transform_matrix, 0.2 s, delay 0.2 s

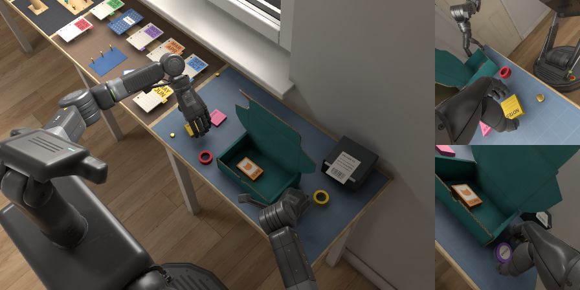R 453 -150 852, 1 0 -100, 96 27 1, 57, tips 15 10 125, 21 82 126, 4 81 125, -12 82 122, -28 86 110. L 469 276 849, 0 0 -100, 24 97 0, 60, tips 15 -8 125, 21 -84 126, 4 -83 125, -12 -84 122, -28 -84 109. Base. Camera 46 -438 2007, 31 44 -84, 72 -69 -9
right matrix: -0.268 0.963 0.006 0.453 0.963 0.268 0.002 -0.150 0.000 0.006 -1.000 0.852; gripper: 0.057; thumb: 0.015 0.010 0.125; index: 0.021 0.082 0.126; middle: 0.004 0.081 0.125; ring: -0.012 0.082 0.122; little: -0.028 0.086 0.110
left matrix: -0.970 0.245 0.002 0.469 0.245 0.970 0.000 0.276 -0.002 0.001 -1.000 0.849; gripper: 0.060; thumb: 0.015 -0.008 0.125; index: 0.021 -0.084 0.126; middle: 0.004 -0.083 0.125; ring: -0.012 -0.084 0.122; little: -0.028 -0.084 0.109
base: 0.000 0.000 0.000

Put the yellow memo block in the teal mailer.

right matrix: -0.268 0.963 0.005 0.453 0.963 0.268 0.001 -0.149 0.000 0.005 -1.000 0.840; gripper: 0.044; thumb: 0.015 0.016 0.124; index: 0.021 0.074 0.125; middle: 0.004 0.074 0.125; ring: -0.012 0.071 0.122; little: -0.028 0.073 0.110
left matrix: -0.969 0.245 0.004 0.468 0.245 0.969 0.000 0.276 -0.003 0.001 -1.000 0.838; gripper: 0.045; thumb: 0.015 -0.015 0.125; index: 0.021 -0.075 0.126; middle: 0.004 -0.076 0.125; ring: -0.012 -0.073 0.122; little: -0.028 -0.075 0.109
